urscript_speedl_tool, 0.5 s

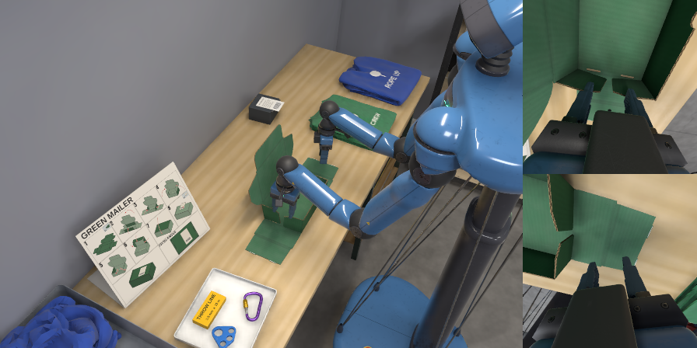R 261 1356 1501, -2 100 -8, 5 8 100, 42. L 91 1361 1212, -2 100 1, 89 2 -46, 54. Base. Camera 2230, 0 70 72, 100 -1 0

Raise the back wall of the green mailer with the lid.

speedl(in_tool([-0.017, 0.106, 0.111, 0.01, 0.05, 0.79]), a=5) # right
rq_move(140) # right
speedl(in_tool([0.000, 0.000, 0.000, 0.00, 0.00, 0.00]), a=5) # left
rq_move(104) # left
set_base([0.000, 0.000, 0.000])
